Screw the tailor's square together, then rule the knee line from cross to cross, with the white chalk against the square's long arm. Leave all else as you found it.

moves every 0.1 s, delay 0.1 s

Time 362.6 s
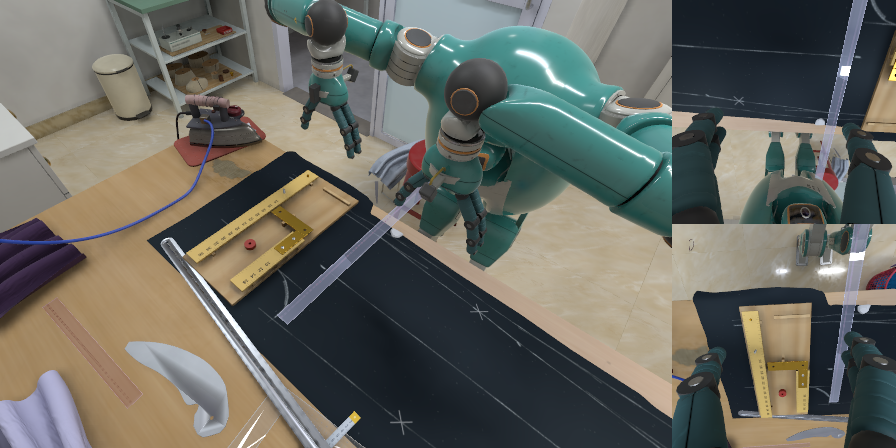C549 R494626421500600501575500433126t500425646i512574647m488574647e467581490 L540620354501600500426500567126t500575645i512426647m488426647e602580317

hold
B499502500
B497508500
B495515500
B493522500
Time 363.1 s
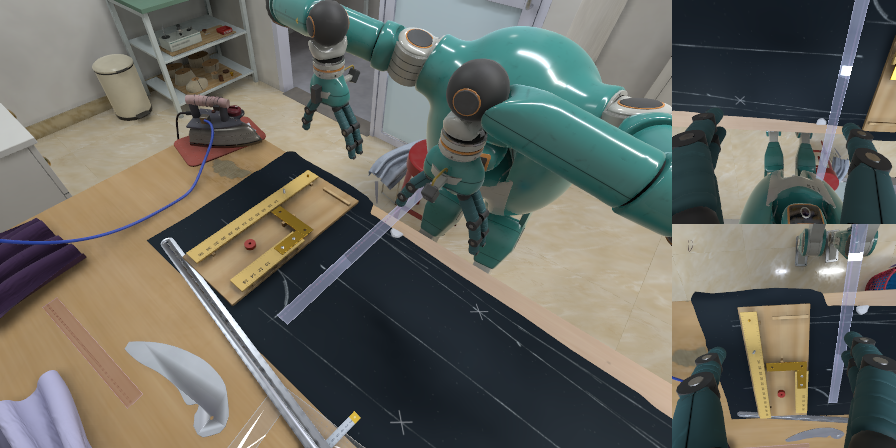C549 R496626420501600501575500433126t500425646i512574647m488574647e470581489 L543620353501600500426500567126t500575645i512426647m488426647e605580316

B491528500
B490532501
B490533501
B490531500
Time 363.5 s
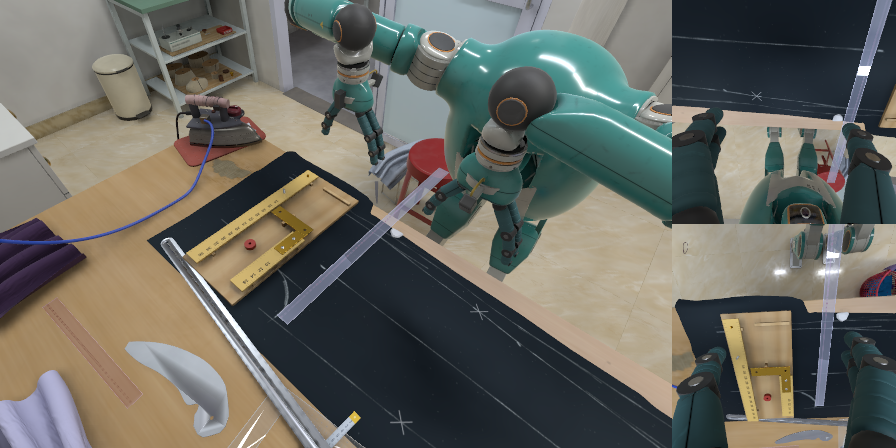C549 R511626413500600501575500434126t500425646i512574647m488574647e483581483 L558620346500600500426500567126t500575645i512426647m488426647e618580310

B491528500
B492524500
B494518500
B497510500
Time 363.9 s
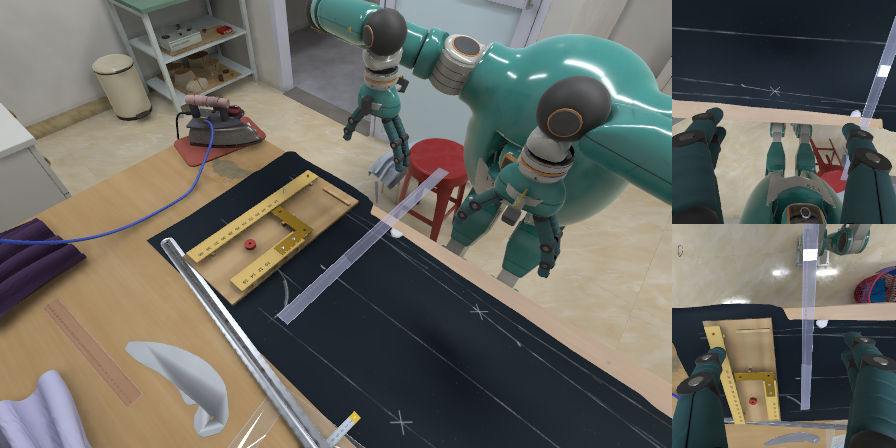C549 R520626410500600501575500434126t500425646i512574647m488574647e493581478 L567620342500600500426500567126t500575645i512426647m488426647e628580305

hold
hold
hold
hold
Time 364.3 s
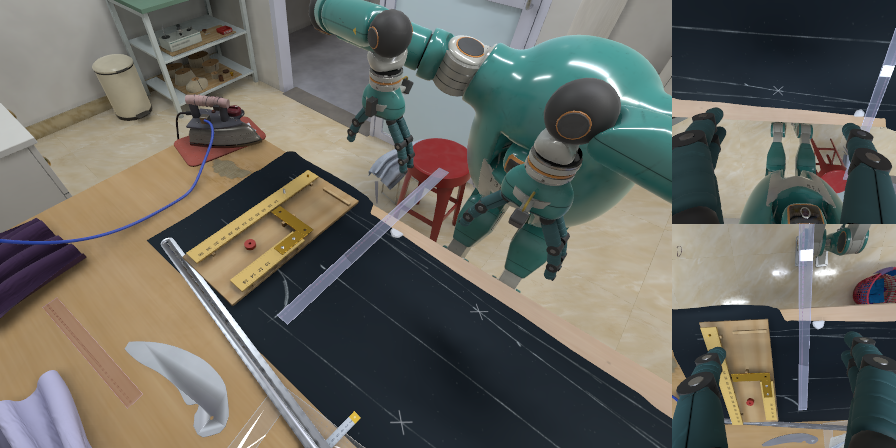C549 R520626409500600501575500434126t500425646i512574647m488574647e494581478 L567620342501600500426500567126t500575645i512426647m488426647e629580305

hold
hold
hold
R500502500e498505500 L500502500e499506500
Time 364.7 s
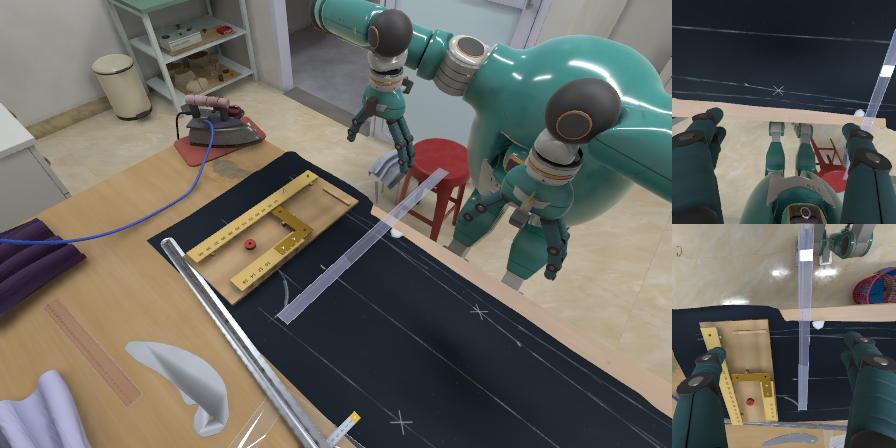C549 R520626409500600501575500434126t500425646i512574647m488574647e494581478 L567620342501600500426500567126t500575645i512426647m488426647e629580305

R500509500e495520495 L500510500e493522496
R500518499501500499500e491536491 L499519500501500499500e490537495
R499523499e490544489 L499523499e489542495
R499521500500500500500e492542490 L500520500e490539496
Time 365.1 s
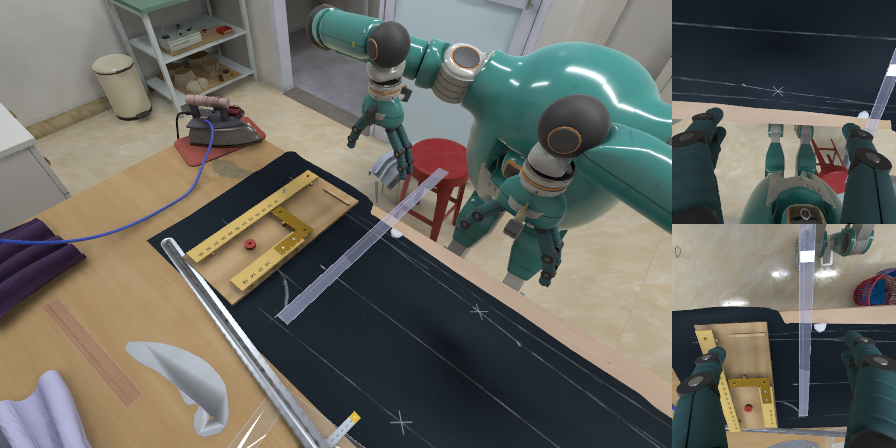C549 R520633409502600502575500433126t500425646i512574647m488574647e491594475 L567627342501600501426500567126t500575645i512426647m488426647e625594303

R500516501e493536491 L501515501e491532497
R501508501499500501500e495527491 L501508501499500501500e494522499
Re497514494 L500501501e497508500
Le497503501
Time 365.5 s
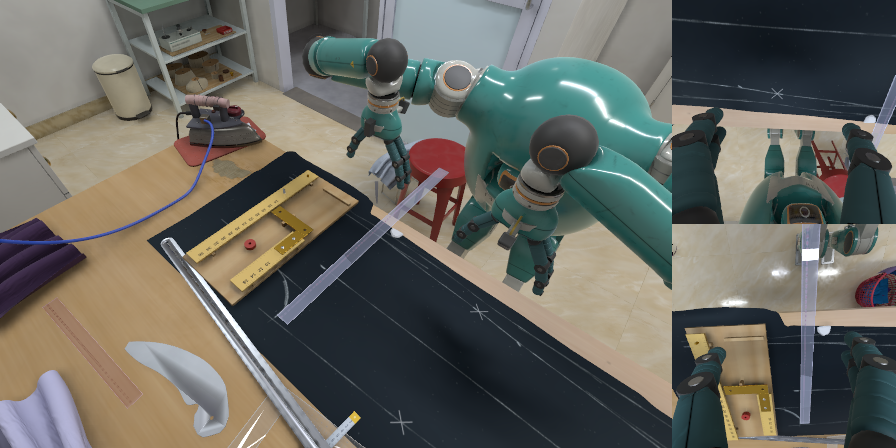C549 R520637409500600500575500434126t500425646i512574647m488574647e489606471 L567631342500600500426500567126t500575645i512426647m488426647e623603303

hold
hold
hold
R500500499
R499500497500500499500
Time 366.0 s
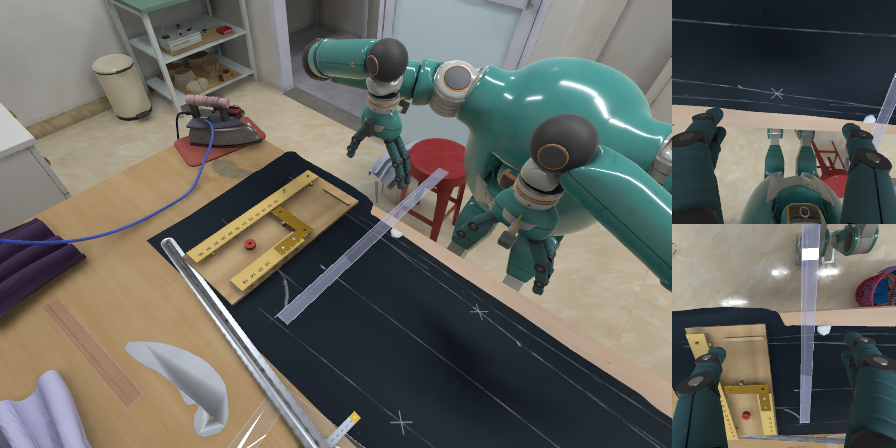C549 R520637409501600500575500434126t500425646i512574647m488574647e488606471 L567631342500600500426500567126t500575645i512426647m488426647e622604303

R496499492500499498500e499499497
R494499487500499496500e499498493
R492498482500499495500e499496490
R489499478500498495500e498496489
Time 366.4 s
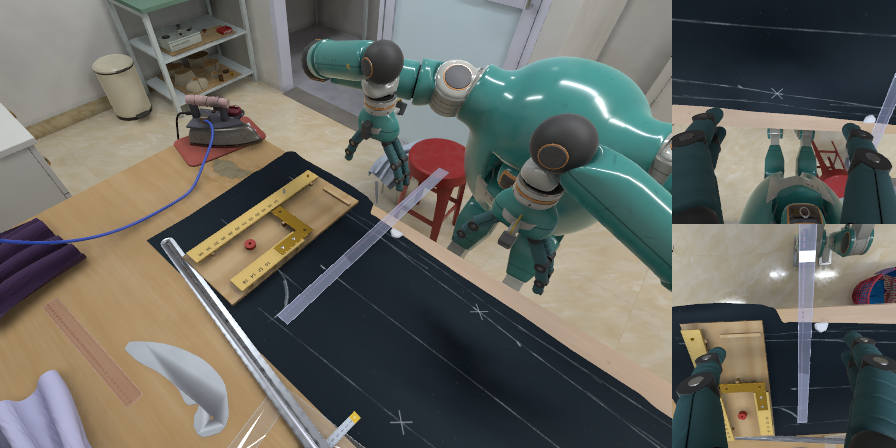C549 R518637405505600501575497434126t500425646i512574647m488574647e488605468 L567631342500600500426500567126t500575645i512426647m488426647e622604303

R486499475500498495500e499494485
R482499472500498495500e499492483
R479501470499499495500e500491482
R475501469499499496500e500490484
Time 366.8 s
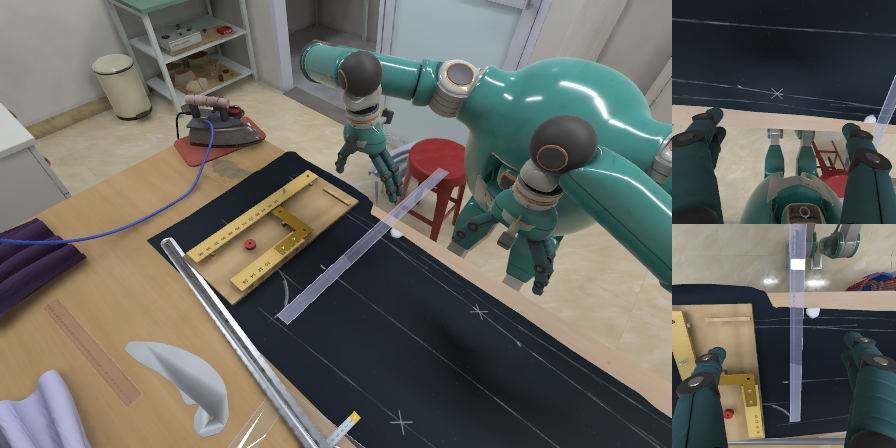C549 R512636394513599501577491437126t500425646i512574647m488574647e488602461 L567631342500600500426500567126t500575645i512426647m488426647e622604303

R471503471e501488482
R468502472499500500500e502486482
R466503475499501501500e503485482
R463502478499501503500e504484484
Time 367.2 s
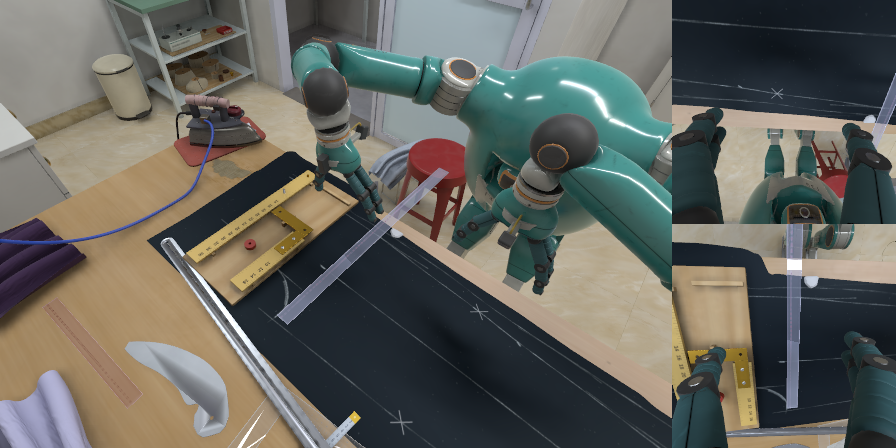C549 R499638381516599501577488437126t500425646i512574647m488574647e488596452 L567631342501600500426500567126t500575645i512426647m488426647e622604303

R462500483499502505500e504485485
R462497488500502506500e505485487
R464495491500502506500e506484489
R467494494499502506500e505486491
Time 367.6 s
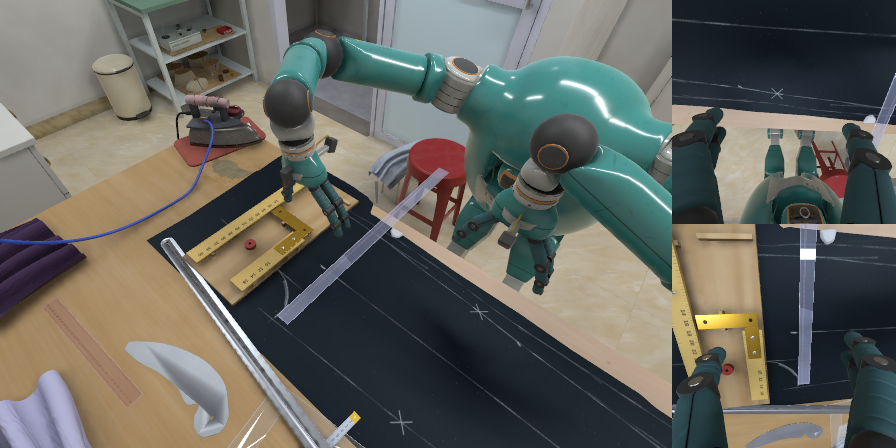C549 R482638374509600501576493435126t500425646i512574647m488574647e491589446 L567631342501600500426500567126t500575645i512426647m488426647e622604303

R472494497499501506500e504488493
R477494499500501506500e504490495
R484495500500501504500e503493497
R491497500500501502500
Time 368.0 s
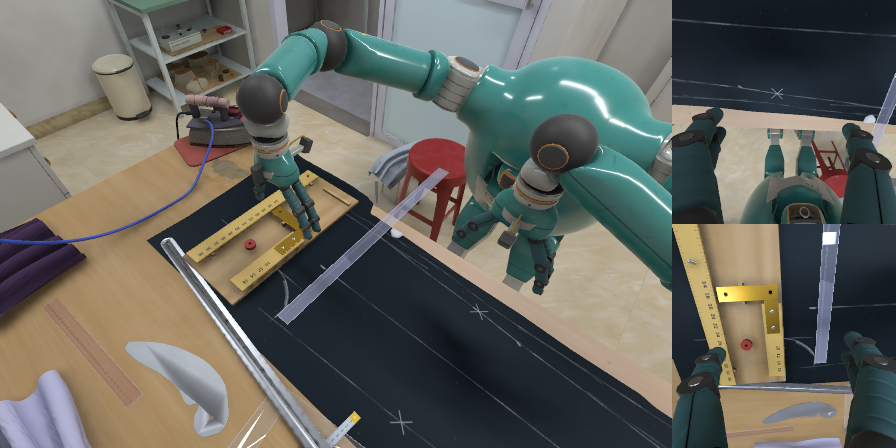C549 R470635373501600500575499434126t500425646i512574647m488574647e492585444 L567631342500600500426500567126t500575645i512426647m488426647e622604303

R497499500500500501500
hold
hold
R500501500t500501500i500499500m500499500
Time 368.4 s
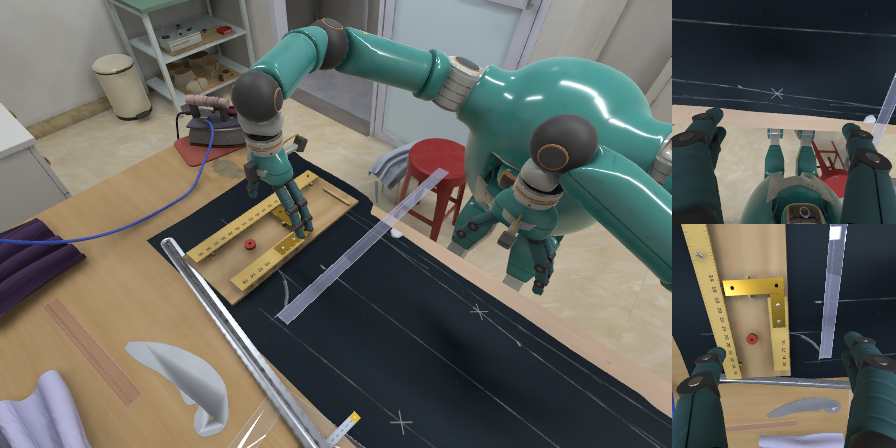C549 R469635373500600500575500433126t500425646i512574647m488574647e492585443 L567631342500600500426500567126t500575645i512426647m488426647e622604303

R500503500t500509500i500491500m500491500
R500505500t500512500i500488500m500488500
R500508500t500511500i500489500m500489500
R500511500t500508499i500490499m500490499
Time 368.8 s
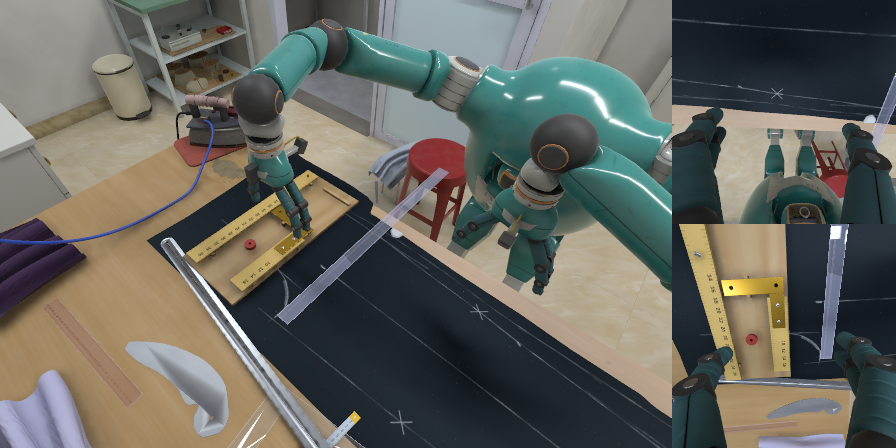C549 R469637373500600500575500433109t500436646i512562647m488562647e492586444 L567631342500600500426500567126t500575645i512426647m488426647e622604303

R500513500t500506500i500489500m500489500
R500513500t500506500i500489500m500489500
R500514500t500506500i500495500m500495500
R500515500t500507500i500496500m500496500
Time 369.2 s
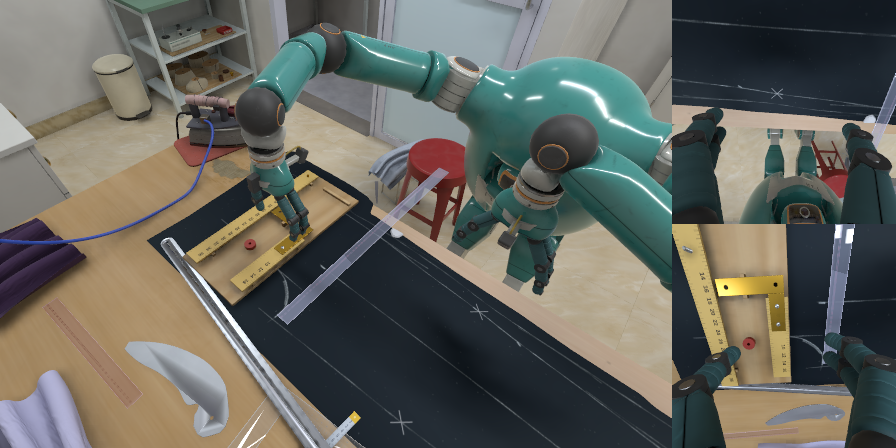C549 R469642373500600500575500433089t500444646i512550647m488550647e491588444 L567631342500600500426500567126t500575645i512426647m488426647e622604303

R500514499t500502500i500499500m500499500
R500512500t500505501i500492500m500492500
R500509500t500501500i500498500m500498500
R499506500t500503500i500498500m500498500
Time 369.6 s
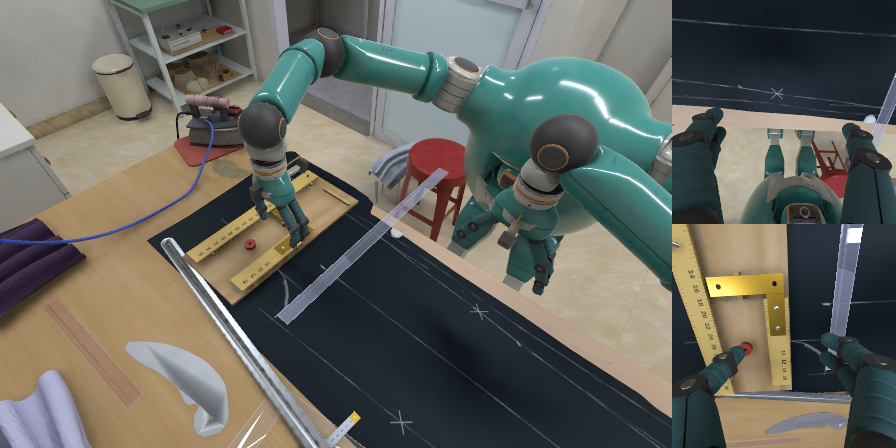C549 R469648373500600500575500433080t500449646i512546647m488546647e490590445 L567631342500600500426500567126t500575645i512426647m488426647e622604303

Rt500515499i500491500m500491500
R500501500t500502500i500502500m500502500
hold
Rt500494500
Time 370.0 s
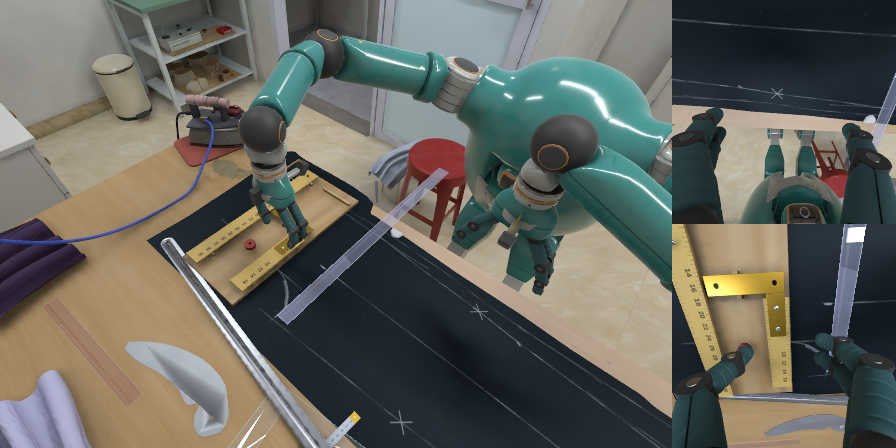C549 R469648373500600500575500433075t500454646i512545647m488545647e490591445 L567631342500600500426500567126t500575645i512426647m488426647e622604303

Rt500502500i500495500m500495500
R500504501t500511500i500489500m500489500
R500508501500501501500i500489500m500489500
R499515503t500510500i500495500m500495500e499501502
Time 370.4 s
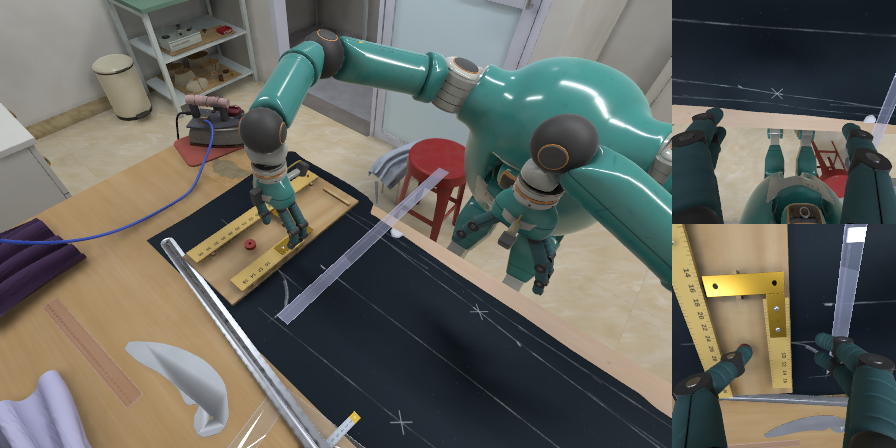C549 R469650373500600500574500433061t500460646i512538647m488538647e490591445 L567631342500600500426500567126t500575645i512426647m488426647e622604303

R499520504t500505500i500495500m500495500
R499523504t500503499i500497499m500497499
R499525505t500510498i500491499m500491499
R499523504t500503499i500498499m500498499
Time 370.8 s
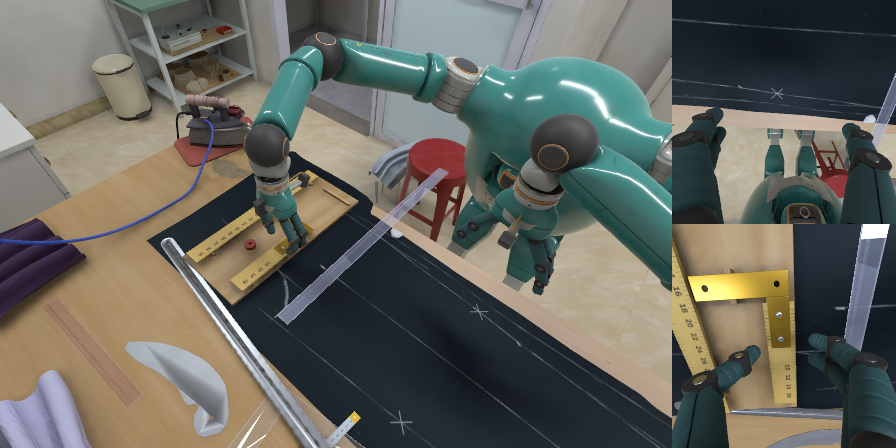C549 R468660375499600500574501433049t500467645i512533646m488533646e489594447 L567631342500600500426500567126t500575645i512426647m488426647e622604303

R500519503t500499500i500500501m500500501
R500514501i500502501m500502501
R500511501i500501500m500501500
R500507500
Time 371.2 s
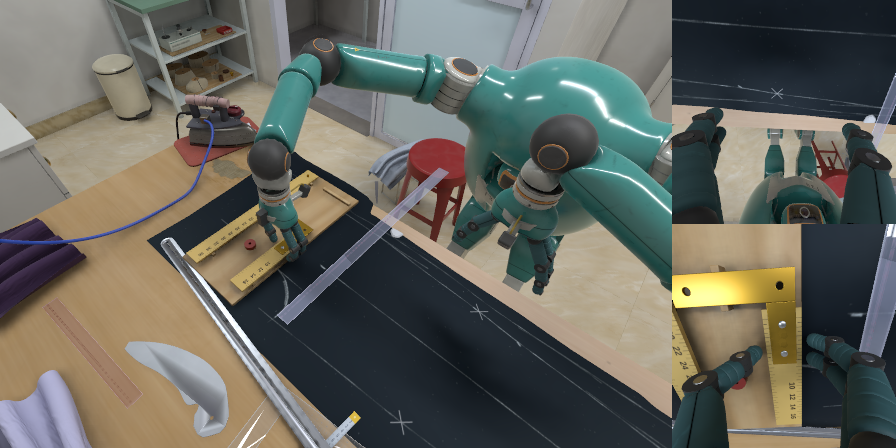C549 R468667376499600500574500433049t500467645i512533647m488533647e489597447 L567631342500600500426500567126t500575645i512426647m488426647e622604303

R500504500
hold
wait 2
R500501500t500505500i500495500m500495500
hold
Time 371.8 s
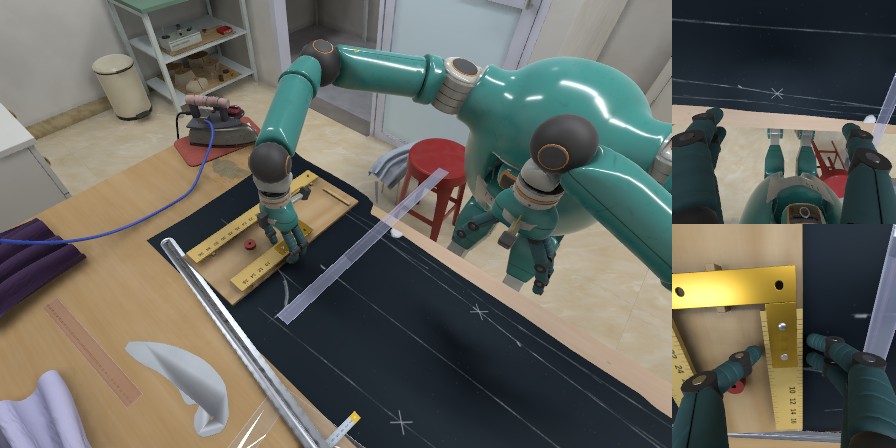C549 R468667376499600500574501433049t500466645i512533646m488533646e488597447 L567631342500600500426500567126t500575645i512426647m488426647e622604303

hold
Rt500505500i500495500m500495500
Rt500505500
Ri500496500m500495500
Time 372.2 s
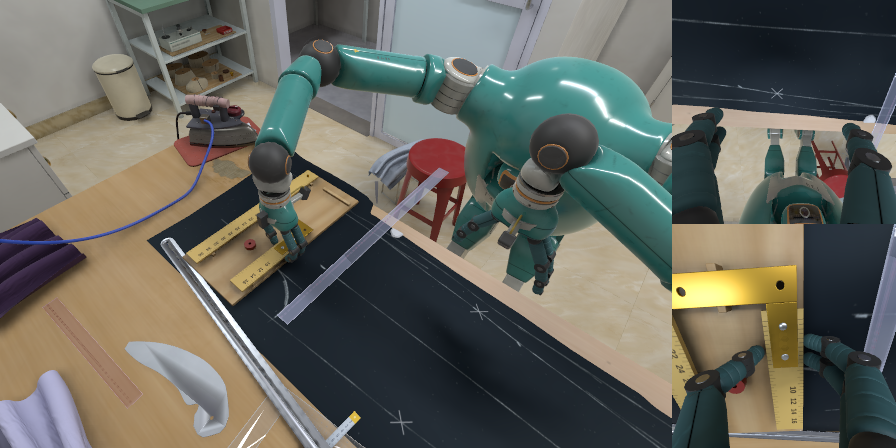C549 R468667376499600500574501433040t500471645i512527646m488527646e489597447 L567631342500600500426500567126t500575645i512426647m488426647e622604303

Rt500502500i500499500m500499500
Rt500508498i500495499m500495499
Rt500514496i500491497m500491497
Rt500515495i500489497m500489497
Rt500516495i500489497m500488497
R501500500
Rt500515496i500489497
hold
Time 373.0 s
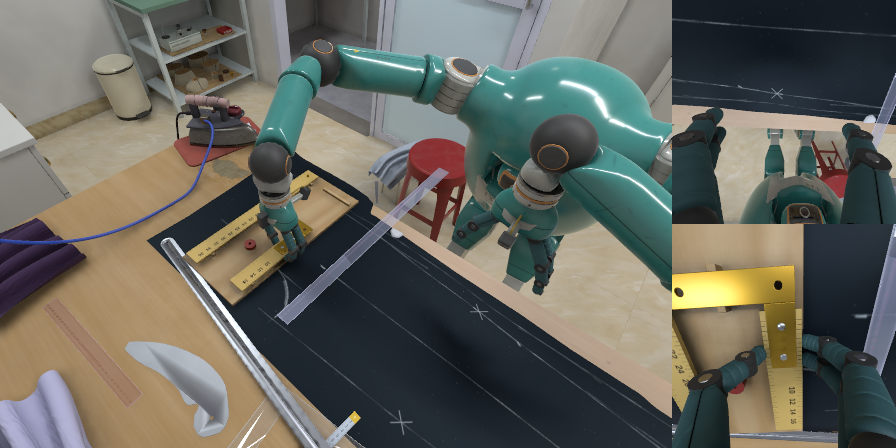C549 R468667376499600500574501433035t500473645i512525646m488525646e488597447 L567631342500600500426500567126t500575645i512426647m488426647e622604303

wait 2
R500498500
R500494500
R500487500
R501481502500498500500
R503480507500492500500e502490509
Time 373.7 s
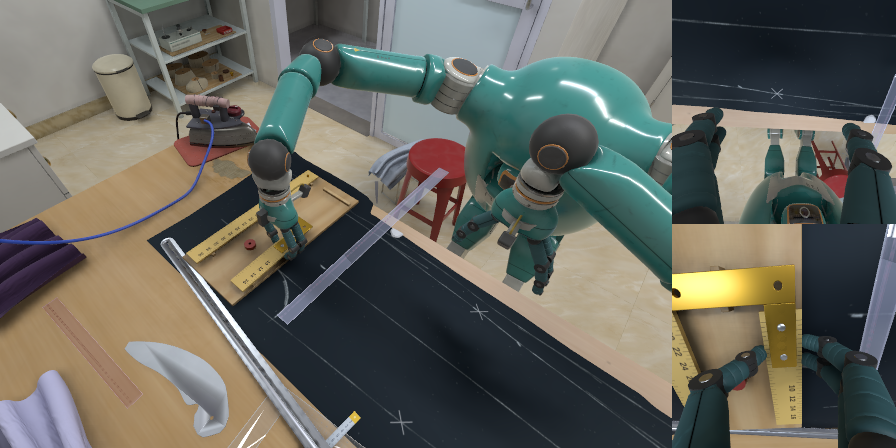C549 R468664376500600500574500433035t500473645i512525646m488525646e489595448 L567631342500600500426500567126t500575645i512426647m488426647e622604303

R506485517500484500500e502489519
R509491526500474501500
R512497533500466501500 L500500500
R514500538501462500500
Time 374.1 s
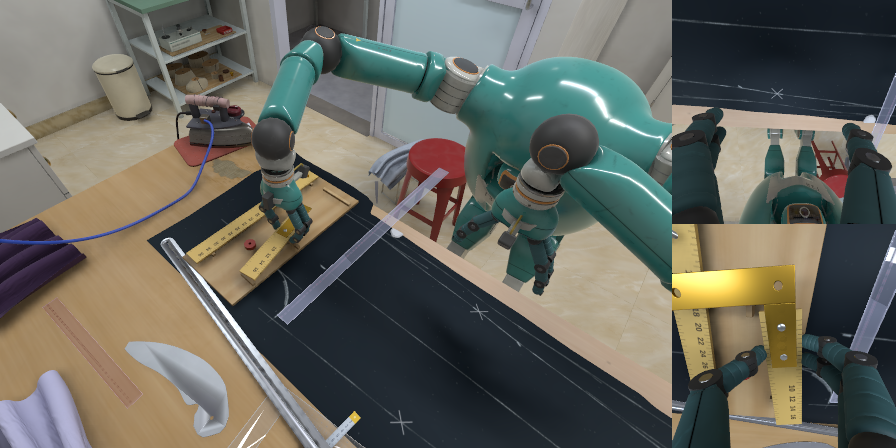C549 R471658385499600500591501459035t500473645i512525646m488525646e489592460 L567631342500600500426500567126t500575645i512426647m488426647e622604303

R514501539501462500500
R514501537501462500500
R513501535501463500500
R513501536501463500500
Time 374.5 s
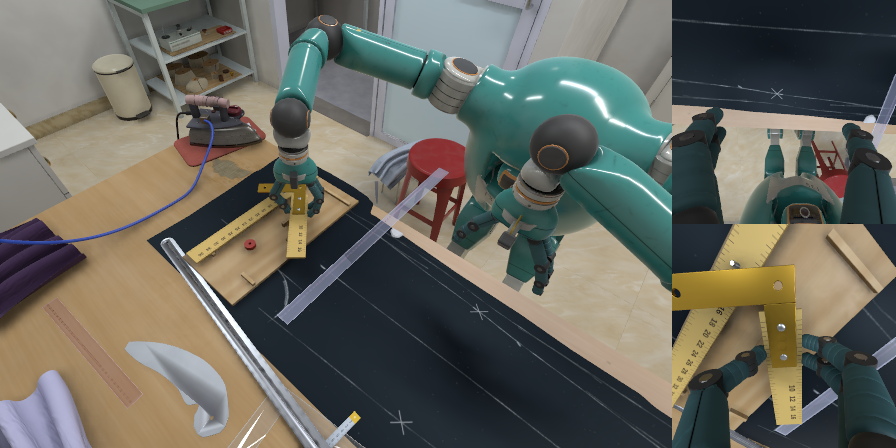C549 R478659401499600500599501515035t500473645i512525646m488525646e492593476 L567631342500600500426500567126t500575645i512426647m488426647e622604303

R514501537500462500500
R513502535500465500500
R511503529501470500500
R507504520501479500500
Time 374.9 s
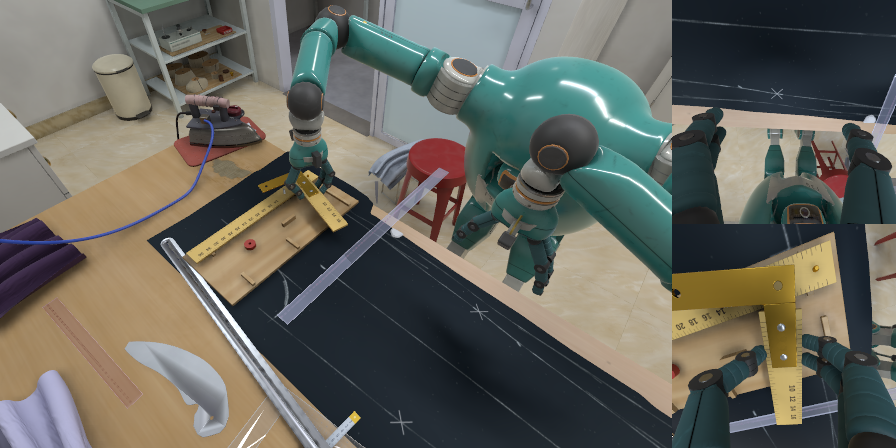C549 R484660418499600500574501567035t500473645i512525646m488525646e498593491 L567631342500600500426500567126t500575645i512426647m488426647e622604303

R504505510500489500500
R501504504500496499500
hold
hold
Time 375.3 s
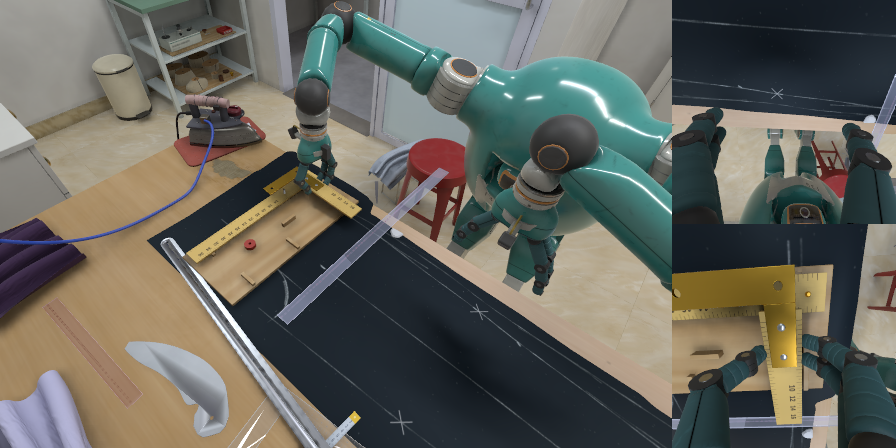C549 R485661421500600500567500574035t500473645i512525646m488525646e500593494 L567631342500600500426500567126t500575645i512426647m488426647e622604303

hold
R503500501
R506501503499500499500
R509501505498500498500
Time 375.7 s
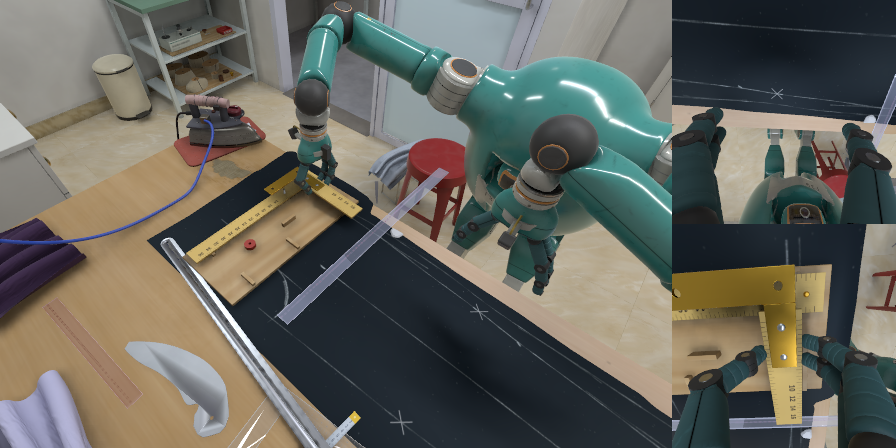C549 R486662421500600500567500574035t500473645i512525646m488525646e500593494 L567631342500600500426500567126t500575645i512426647m488426647e622604303

R511501506498501498500
R511502506498501498500
R509502506499500498500
R506501505499500498500
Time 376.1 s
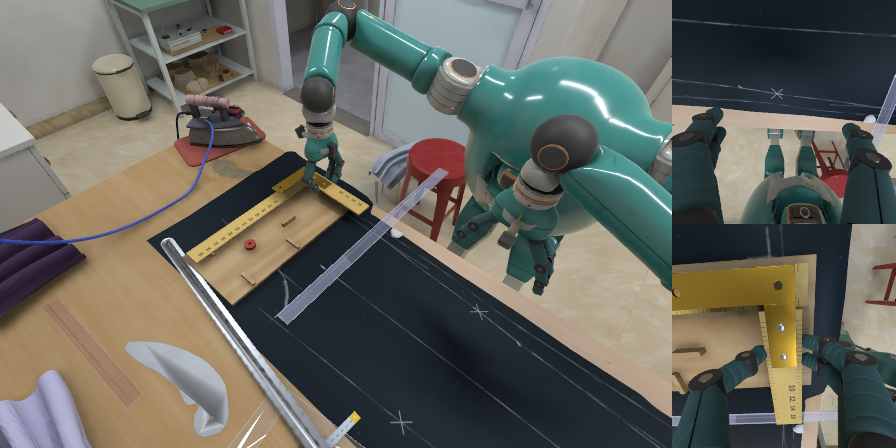C549 R491663424503600497567500574035t500473645i512525646m488525646e503593498 L567631342500600500426500567126t500575645i512426647m488426647e622604303

R503501502
R502502501
R501503500
R500504500
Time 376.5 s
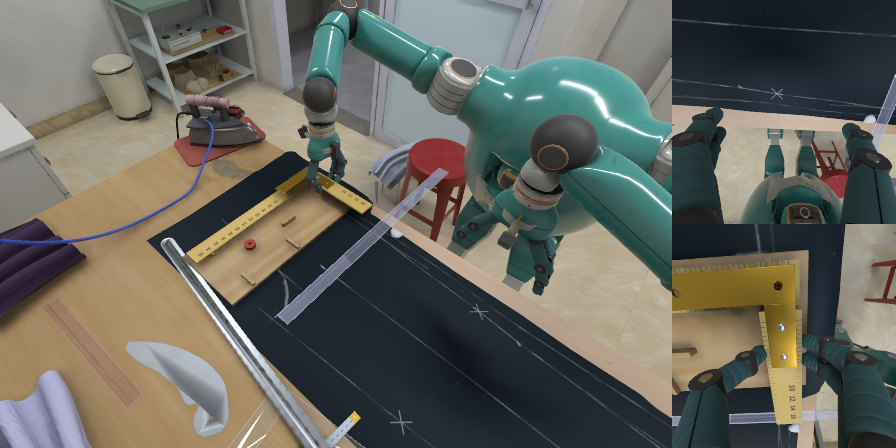C549 R492664425504600497568500574035t500473645i512525646m488525646e503593499 L567631342500600500426500567126t500575645i512426647m488426647e622604303

R500506500
R500506500
R500506500
R500505500
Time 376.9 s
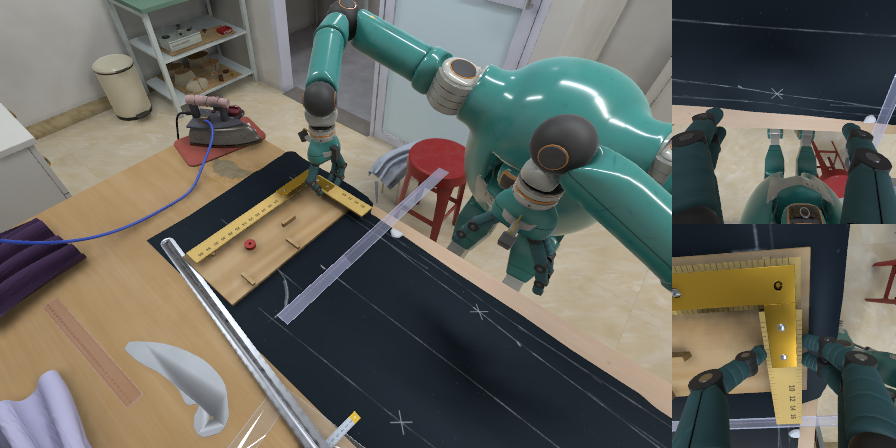C549 R492666425504600497568500574035t500473645i512525646m488525646e503593499 L567631342500600500426500567126t500575645i512426647m488426647e622604303

R500504500
hold
hold
hold
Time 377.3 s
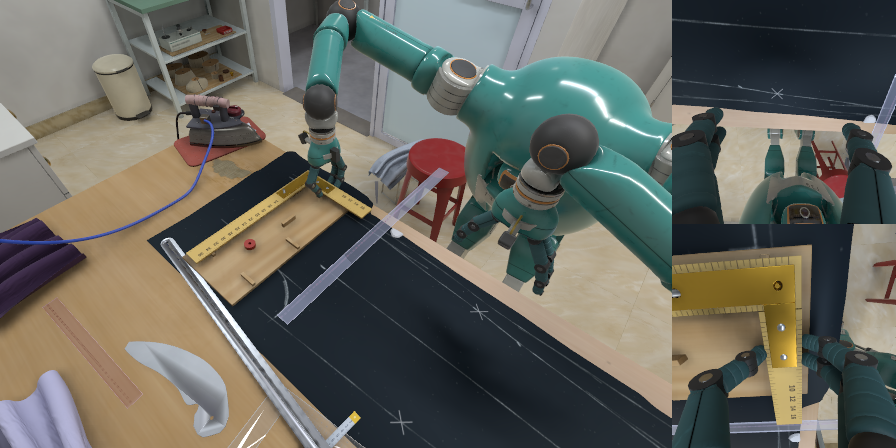C549 R492667425504600497568500574035t500473645i512525646m488525646e503593499 L567631342500600500426500567126t500575645i512426647m488426647e622604303

hold
R500501500t500511497i500492498m500491497
Rt500504499i500497499m500497499
Rt500499500i500501500m500501500
Rt500498500i500502500m500502500
Rt500497500i500503500m500503500
Rt500496500i500505500m500504500
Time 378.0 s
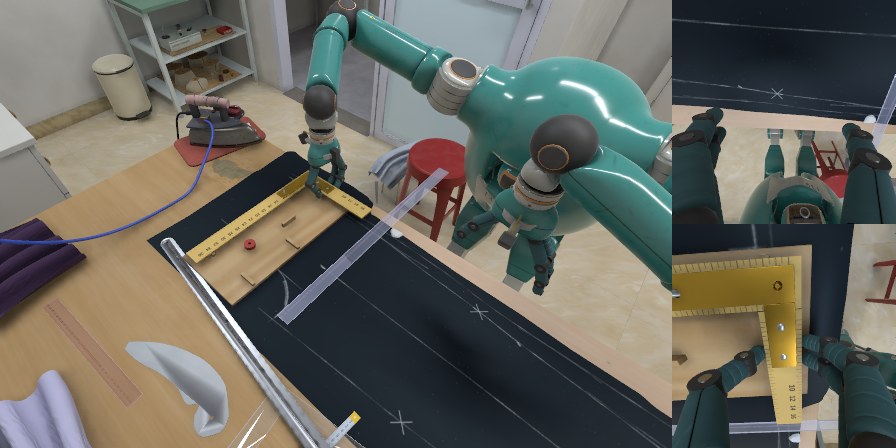C549 R492667425504600497568500574039t500471645i512526646m488527647e503593499 L567631342500600500426500567126t500575645i512426647m488426647e622604303

Rt500490500i500511501m500509500
Rt500489500i500513501
Ri500512501m500506500
Rt500497500i500504500
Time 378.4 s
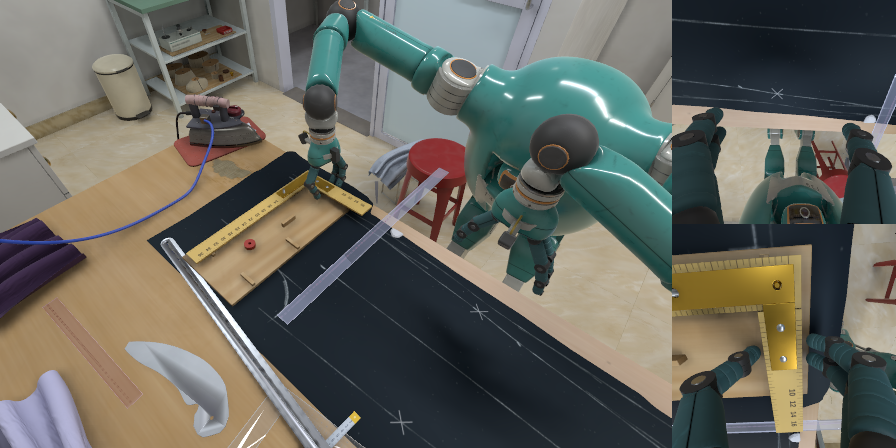C549 R492667425504600497568500574057t500462645i512537647m488535647e503593499 L567631342500600500426500567126t500575645i512426647m488426647e622604303

Ri500499500
Ri500497500
Rt500500501
R500498500
R499495499
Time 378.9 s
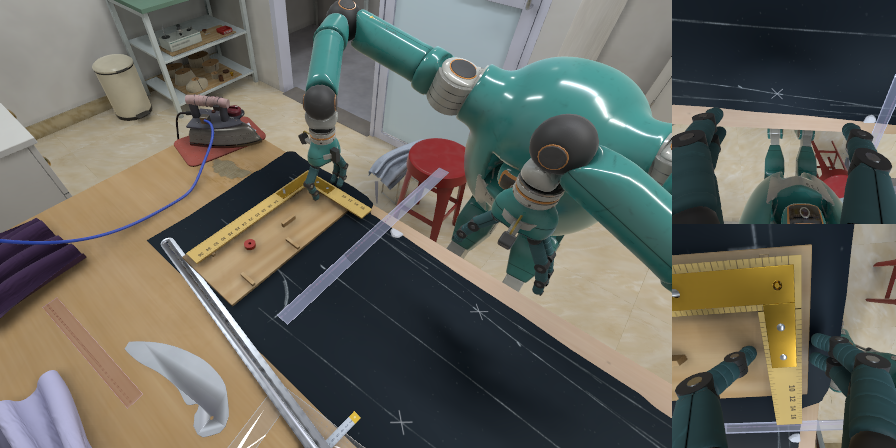C549 R492667425504600497568500574059t500461646i512537647m488537647e503593499 L567631342500600500426500567126t500575645i512426647m488426647e622604303

R498488497t500501500
R494483493
R485485483501499501500
R476490473
